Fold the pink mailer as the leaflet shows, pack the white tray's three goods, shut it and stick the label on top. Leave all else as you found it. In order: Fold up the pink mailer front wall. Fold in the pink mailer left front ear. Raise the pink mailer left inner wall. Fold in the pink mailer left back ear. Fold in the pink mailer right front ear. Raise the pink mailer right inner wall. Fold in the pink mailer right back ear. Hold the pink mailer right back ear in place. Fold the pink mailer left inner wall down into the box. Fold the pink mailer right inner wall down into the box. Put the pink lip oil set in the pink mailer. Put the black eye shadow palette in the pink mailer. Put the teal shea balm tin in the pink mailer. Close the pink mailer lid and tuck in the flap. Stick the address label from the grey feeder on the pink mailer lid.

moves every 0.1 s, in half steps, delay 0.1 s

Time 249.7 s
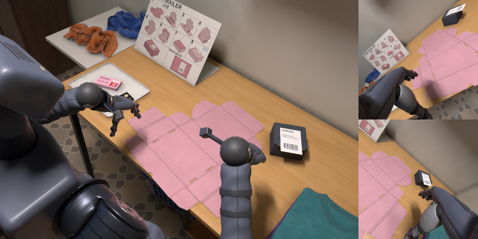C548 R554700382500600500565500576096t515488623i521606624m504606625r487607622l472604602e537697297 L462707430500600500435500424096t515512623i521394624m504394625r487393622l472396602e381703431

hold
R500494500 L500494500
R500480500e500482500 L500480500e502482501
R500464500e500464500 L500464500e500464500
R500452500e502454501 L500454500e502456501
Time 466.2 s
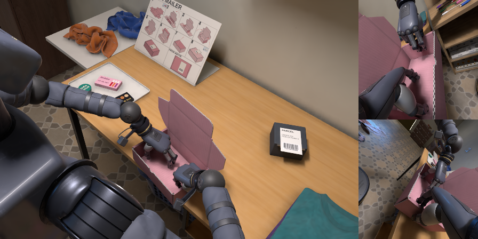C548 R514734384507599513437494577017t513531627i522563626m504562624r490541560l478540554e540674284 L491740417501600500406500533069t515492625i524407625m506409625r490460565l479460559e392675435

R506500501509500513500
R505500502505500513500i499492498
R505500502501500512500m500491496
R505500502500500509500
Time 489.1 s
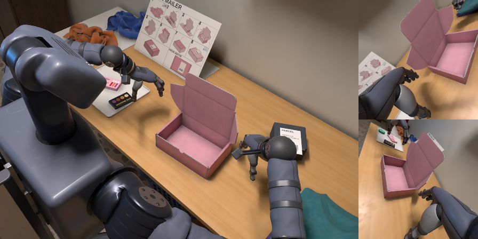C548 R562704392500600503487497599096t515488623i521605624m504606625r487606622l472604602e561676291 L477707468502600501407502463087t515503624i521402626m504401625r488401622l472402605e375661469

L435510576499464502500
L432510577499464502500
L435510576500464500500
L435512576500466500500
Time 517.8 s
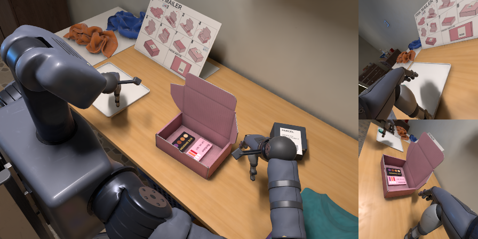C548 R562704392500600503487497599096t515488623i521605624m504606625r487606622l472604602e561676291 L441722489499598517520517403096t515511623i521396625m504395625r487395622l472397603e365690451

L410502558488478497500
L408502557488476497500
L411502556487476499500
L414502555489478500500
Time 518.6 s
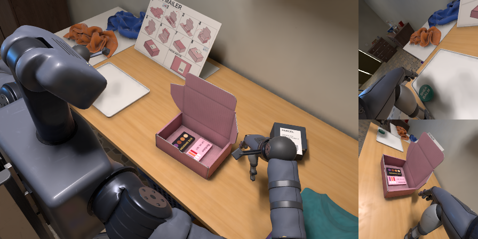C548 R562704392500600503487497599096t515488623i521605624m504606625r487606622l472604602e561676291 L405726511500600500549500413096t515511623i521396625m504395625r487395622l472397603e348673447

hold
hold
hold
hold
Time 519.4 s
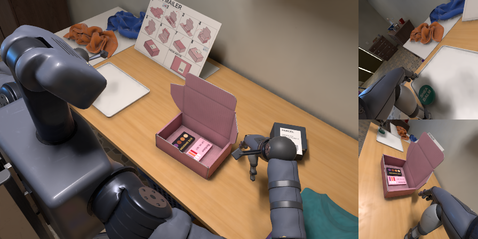C548 R562704392500600503487497599096t515488623i521605624m504606625r487606622l472604602e561676291 L405733512500600500549500413086t515503624i520403627m504400625r487399622l472398604e350677446

L500532500t500493500m500506500r500504500
L501520498t500493500i501494498r500504500l500497498
L500510500t500493500i501491497m500505500r500504500
Lt500493500m500505500r500504500
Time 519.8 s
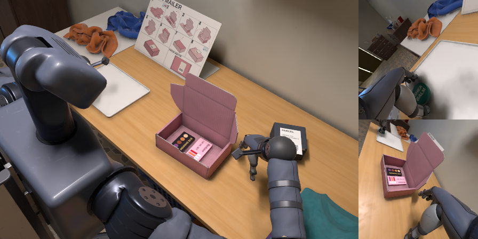C548 R562704392500600503487497599096t515488623i521605624m504606625r487606622l472604602e561676291 L405739512500600500549500413075t515495624i521404627m504406625r487403622l472398603e351680445

Lt500494500i500493498m500505500r500504500l500499500
Lt500495500m500505500r500504500
Lt500496500m500505500r500505500
Lt500497500m500505500r500505500
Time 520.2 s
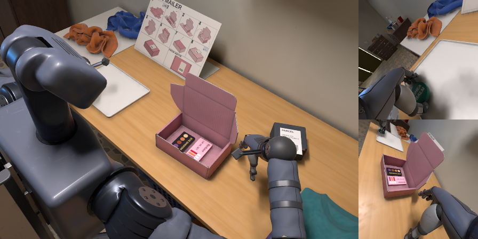C548 R562704392500600502487497599096t515488623i521605624m504606625r487606622l472604602e561676291 L405740513500600500549500413068t515488624i521398625m504412625r487408622l472395602e351680445

Lt500497500m500505500r500505500
Lt500497500m500505500r500505500
Lm500505500r500505500
Lt500501500i500499500m501500500r500498500
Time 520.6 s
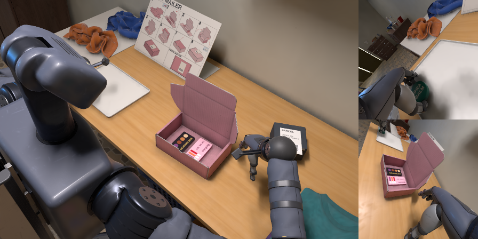C548 R562704392500600502487497599096t515488623i521605624m504606625r487606622l472604602e561676291 L405740513500600500549500413064t515486624i521397625m504417625r487414622l472396602e351680445

Lt500495500i500502501m500501500
Lt500490499i500505501
Lt500488499i500506502m500503500
Li500504501m500505499
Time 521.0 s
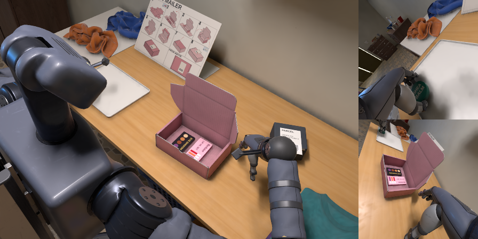C548 R562704392500600502487497599096t515488623i521605624m504606625r487606622l472604602e561676291 L405739513500600500549500413059t516483624i521402627m504416625r487412622l472396602e351679445

Li500501500m500507499r500501500
Lt499493499m500508499
Li500501500m501509499r500502500
Lt499492499
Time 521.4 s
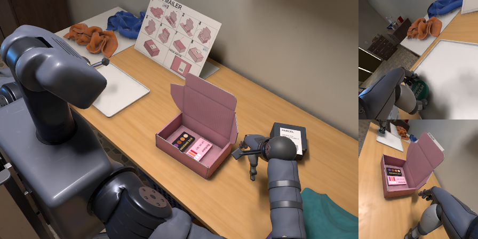C548 R562704392500600502487497599096t515488623i521605624m504606625r487606622l472604602e561676291 L405739513500600500549501413056t516481624i521405627m503416625r487413622l472396602e351679445

Li500501500
hold
L500496500t499491498i500501500
L500486500t499490498
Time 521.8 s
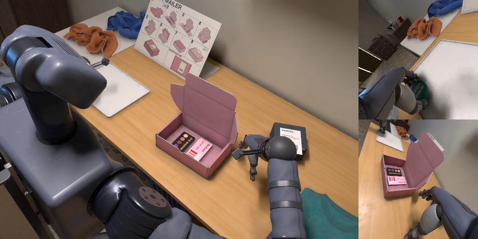C548 R562704392500600502487497599096t515488623i521605624m504606625r487606622l472604602e561676291 L405739513500600500549500413056t516482624i521406627m504416626r487414622l472396602e350679445

L500466500e494474508
L503446497
L519430487502504501500m500510498
L538426473504510502500
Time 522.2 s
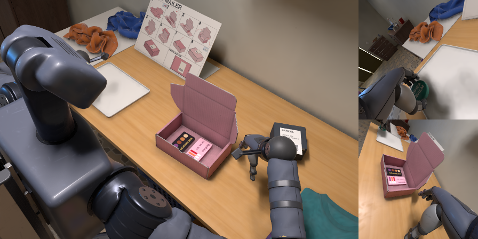C548 R562704392500600502487498599096t515488623i521605624m504606625r487606622l472604602e561676291 L406731512500600501549501413055t516481624i521407627m504415626r487414622l472396602e349675447

L563448458506516501500
L584478446508520501500
L592494441510524502500
L593496439512524503500
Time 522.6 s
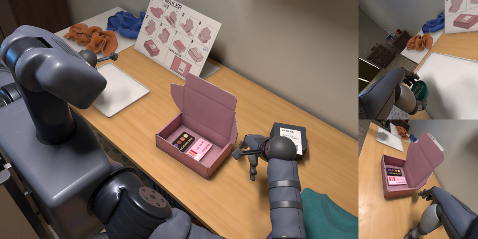C548 R562704392500600502487498599096t515488623i521605624m504606625r487606622l472604602e561676291 L423721501499600508535508407055t516481624i521407627m504416626r487414622l472396602e354676451

L594496437512524503500
L596494438511524500500
L596496438511524500500
L593496439510524502500e577556508
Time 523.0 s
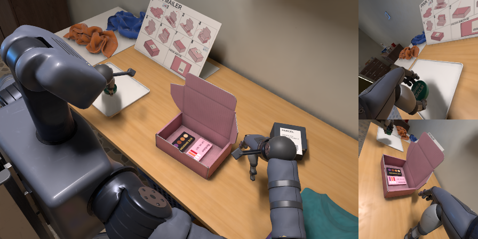C548 R562704392500600502487498599096t515488623i521605624m504606625r487606622l472604602e561676291 L441720489499599516520516403055t516481624i521407627m504416626r487414622l472396602e365688452

L591496438510524502500e580548507
L591496438510524502500e584544503
L592494436506526501500e586538499
L590494437504528502500e584530498
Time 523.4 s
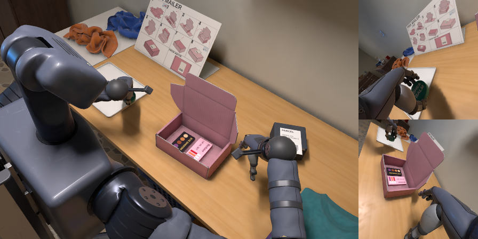C548 R562704392500600502487498599096t515488623i521605624m504606625r487606622l472604602e561676291 L464719474501597524499524403055t516481624i521407627m504416626r487414622l472396602e388702454

L588492436501528503500e582524498
L587492434497530501500e581518495
L587490434495534502500
L585490433492534503500
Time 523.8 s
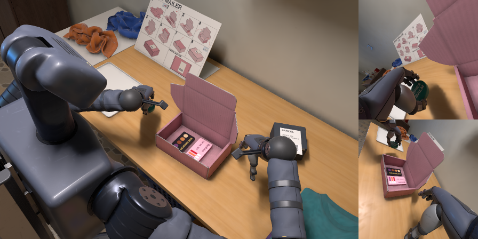C548 R562704392500600502487498599096t515488623i521605624m504606625r487606622l472604602e561676291 L481718462504597523480523405055t516481624i521407627m504416626r487414622l472396602e401705453

L584488430489534504500
L584488430488536503500e575500490
L583488432488536501500e573496489
L581492438489534504500e570496485
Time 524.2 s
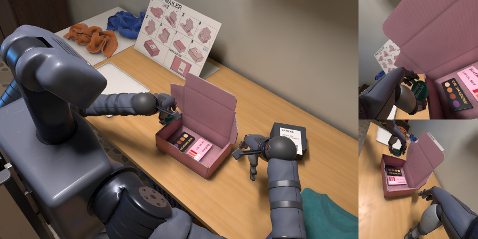C548 R562704392500600502487498599096t515488623i521605624m504606625r487606622l472604602e561676291 L502715445506599513452515414055t516481624i521407627m504416626r487414622l472396602e423707450

L568512456482526510500e556498483
L551528479477518512500
L526522496485508509500
L506506501495502502500
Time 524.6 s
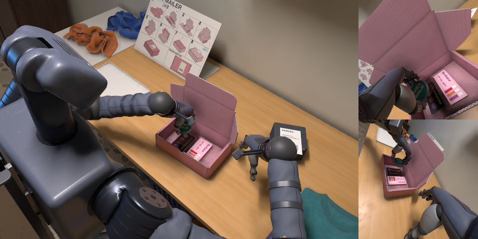C548 R562704392500600503487497599096t515488623i521605624m504606625r487606622l472604602e561676291 L513719438500600501439501421055t516481624i521407627m504416626r487414622l472396602e431706448

hold
L498500499
hold
hold
L499500502
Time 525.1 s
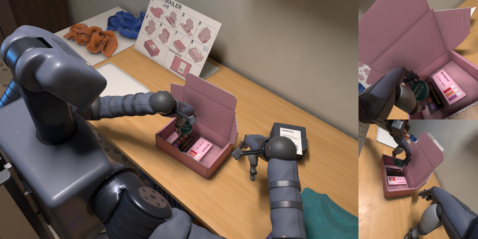C548 R562704392500600503487497599096t515488623i521605624m504606625r487606622l472604602e561676291 L514719438500600500439500421055t516481624i521407627m504416626r487414622l472396602e432706447

hold
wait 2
L500534500
L498566499
L497572501
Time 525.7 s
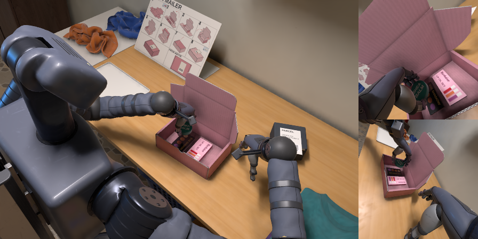C548 R562704392500600503487497599096t515488623i521605624m504606625r487606622l472604602e561676291 L514724438500600500439500421055t516481624i521407627m504416626r487414622l472396602e429709446

L499560502
L500544500
L498528499
L500512500
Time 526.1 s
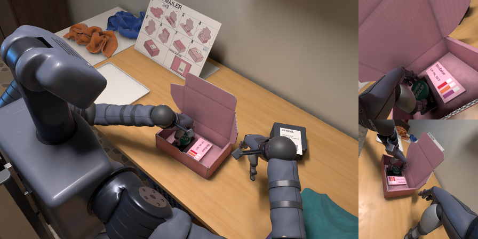C548 R562704392500600502487497599096t515488623i521605624m504606625r487606622l472604602e561676291 L513736438500600500439500421055t516481624i521407627m504416626r487414622l472396602e425712444

hold
hold
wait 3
L501498498t498491499
hold
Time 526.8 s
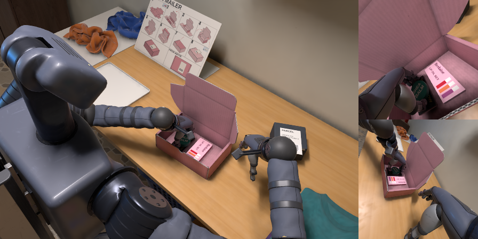C548 R562704392500600502487497599096t515488623i521605624m504606625r487606622l472604602e561676291 L513736438500600500439500421055t516481624i521407627m503416625r487414622l472396602e425712444

hold
hold
Lt500495499m501505499
Lt501500500m500501500
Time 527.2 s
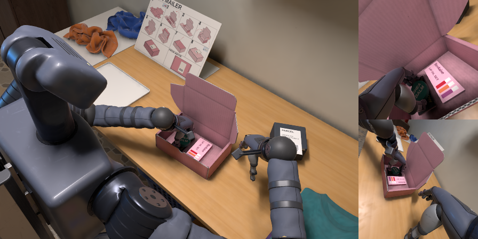C548 R562704392500600502487497599096t515488623i521605624m504606625r487606622l472604602e561676291 L514736438500600500439500421055t514482624i521407627m504416625r487414622l472396602e425712444

L498498499t500502500i500498500m500498500r500498500
Lt500503500i500497500m500497500r500497500
Lt500503500i500496499m500496500r500495500
Lt500512500i500495499m500491500r500492500
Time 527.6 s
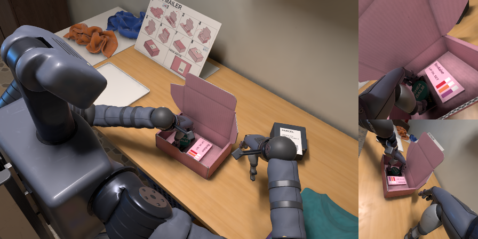C548 R562704392500600503487497599096t515488623i521605624m504606625r487606622l472604602e561676291 L513736438500600500439500421061t515484624i521404627m504414625r487412622l472396602e425712444

Lt500516500i500494498m500492500
Li500492498
Lt500508500
Li500498499
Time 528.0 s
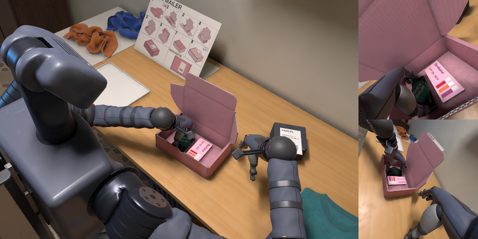C548 R562704392500600502487497599096t515488623i521605624m504606625r487606622l472604602e561676291 L513736438500600500439500421080t515498624i521400626m504405626r487405622l472396602e425712444

Li500502500
L500498500l500502501
L500488500i500502499l500503502
L500470500i501498498l500504502e512486512
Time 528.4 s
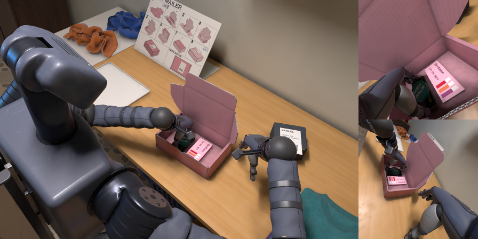C548 R562704392500600502487497599096t515488623i521605624m504606625r487606622l472604602e561676291 L513736438500600500439500421082t515501624i521404627m504405625r487405622l472396603e425712444

L498450499l500504502
L497432497l500505502
L496420494i500501499
L495414491l500503501
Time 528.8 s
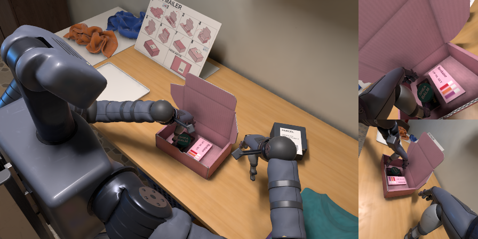C548 R562704392500600502487497599096t515488623i521605624m504606625r487606622l472604602e561676291 L513724438500600500439500421083t515501624i521402625m504405625r487405622l472403606e430708447

L496432494l500500501
L497468497
hold
hold
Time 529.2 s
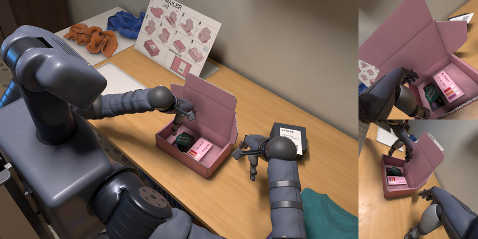C548 R562704392500600502487497599096t515488623i521605624m504606625r487606622l472604602e561676291 L512713436500600500439500421082t515501624i521405625m504405625r487405622l472403606e434705447

hold
hold
R503480519500516500500t500508501i500497501m500496500r500496500l500498501 L478496521493500490500
R504460539500530500500t500516501i500489501m500488500r500488500l500492504 L453492540485500480500
R503450552501536498500t500515501i500488501m500488500 L443490549482502477500e396510521
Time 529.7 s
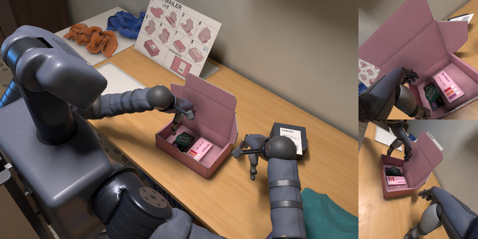C548 R563701394500600503495497600096t515492624i521604625m504604625r487604622l472603603e563676295 L509712439505600497439501421082t515501624i521405625m504405625r487405622l472404606e425707449

R503450552501538498500t500512500i500489500m500488500r500489500 L443490549482502477500
R505452546503536499500t500513500i500490500m500488500r500489500l501494503 L446490546482500477500
R506452545503536499500t500514500i500489500m500488500r500489500l501487503 L447492544484500477500
R505452546502536501500t500515500i500489500m500488500r500489500l500481503 L446492546484500477500
